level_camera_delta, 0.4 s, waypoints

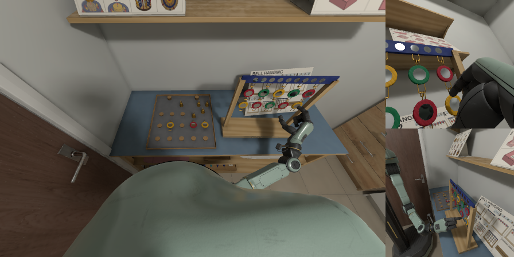R 515 528 433, -8 8 99, 68 -73 11, 46, tips 19 12 149, 19 100 150, 7 53 89, -13 48 80. Base. Camera 1550, 0 84 54, 100 0 0

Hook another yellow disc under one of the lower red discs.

R363527461478462480500t500500500i500500500m500500500r500500500 B500500500
